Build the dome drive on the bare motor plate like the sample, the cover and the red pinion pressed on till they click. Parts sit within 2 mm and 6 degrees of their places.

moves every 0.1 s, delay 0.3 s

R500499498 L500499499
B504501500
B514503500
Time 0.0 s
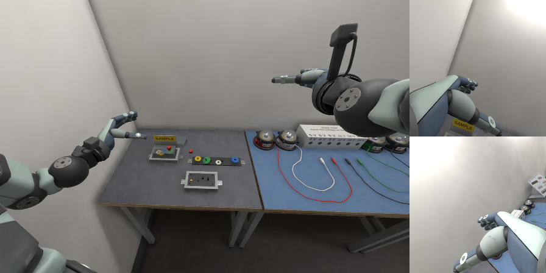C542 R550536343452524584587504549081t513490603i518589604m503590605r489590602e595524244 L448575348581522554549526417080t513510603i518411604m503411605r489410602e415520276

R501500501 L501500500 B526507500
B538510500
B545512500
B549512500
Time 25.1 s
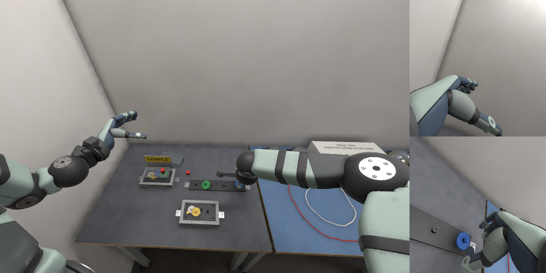C542 R538645345499600499539501592029t513511591i513569592m505536562r492534555e571560289 L448575348581522554549526417080t513510603i518411604m503411605r489410602e415519276

R501518499
R501513499
hold
hold
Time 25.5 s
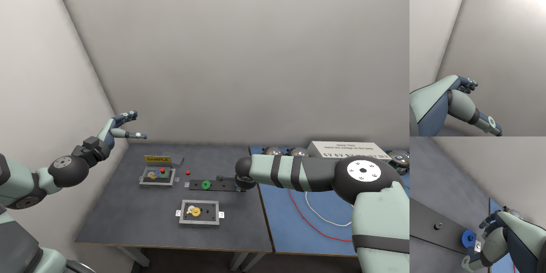C542 R538653345500600500539500592029t513511591i513568592m505536562r492534555e570565290 L448575348581522554549526417080t513510603i518411604m503411605r489410602e415519276

R500499499
Rt501504500i501496500
Rt501506500i501495500
Ri501495500
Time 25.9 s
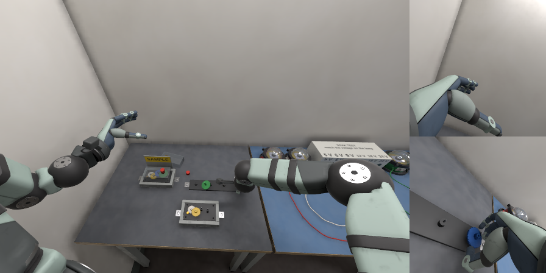C542 R539656345500600500540500592028t513511591i513567592m505536562r492534555e569566291 L448575348581522554549526417080t513510603i518411604m503411605r489410602e415519276

Ri500495500
Rt500497500i501495500
Ri501495500
Rt500499499i500499499
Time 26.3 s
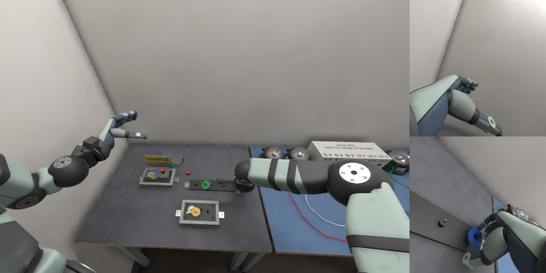C542 R538656345500600500539500592021t513516591i514561592m505536562r492534555e569566291 L448575348581522554549526417080t513510603i518411604m503411605r489410602e415519276

Rt500503499i500498499m500500498r500500499
Rt500505499i500497498m500500497r500500497
Rt500505499i500496499
Ri501495499m500500497
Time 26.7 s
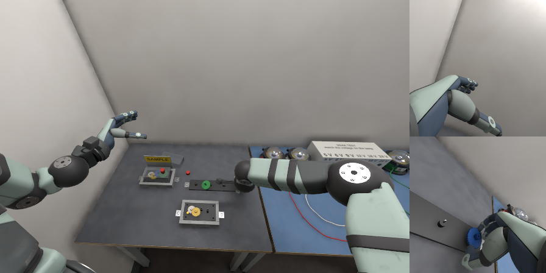C542 R538656345500600500539500592021t513514591i514558591m505537562r492534555e569566291 L448575348581522554549526417080t513510603i518411604m503411605r489410602e415519276

Rm500500497r500500498
Rt500503499i501495499r500500498
R501498499m500500497r500500498
R501493499e501499500
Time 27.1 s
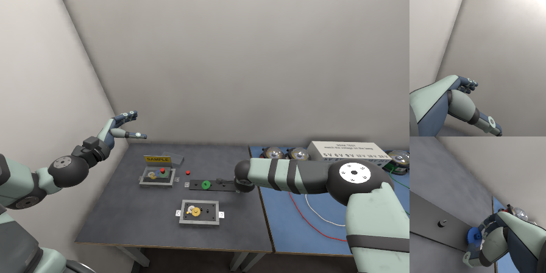C542 R538656345500600500539500592018t513517591i514558591m505537558r492534552e570566291 L448575348581522554549526417080t513510603i518411604m503411605r489410602e415519276

R498486497500499500500m500500498r500501498e503494498
R495479495500496500500e503489497
R486477488500493500500
R474478480500490500500
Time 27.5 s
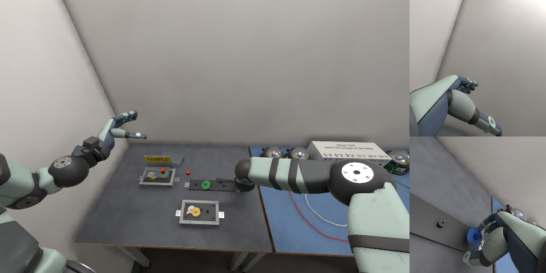C542 R538653345500600500539500592018t514517591i514558592m505537555r492534550e570564290 L448575348581522554549526417080t513510603i518411604m503411605r489410602e415519276

R465482474500488500500m500501499r500501499
R461487472500487500500
R461491471500487500500
R460494470500487500500
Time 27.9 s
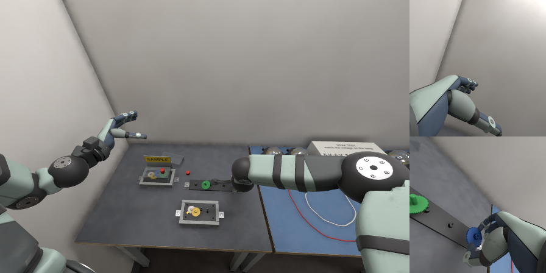C542 R528644338500600500526500597018t514517591i514558592m505537555r492535549e568557289 L448575348581522554549526417080t513510603i518411604m503411605r489410602e415519276

R460497470500487500500e477499503
R460500471500487500500
R465504474499489500500
R473510479499491500500
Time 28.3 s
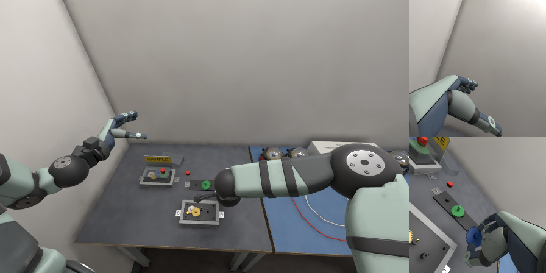C542 R510642326500600500506500600018t514517591i514558592m505538554r492536548e559554289 L448575348581522554549526417080t513510603i518411604m503411605r489410602e415520276

R484510487500493500500
R494505494
R500501498500499501500
R501499499
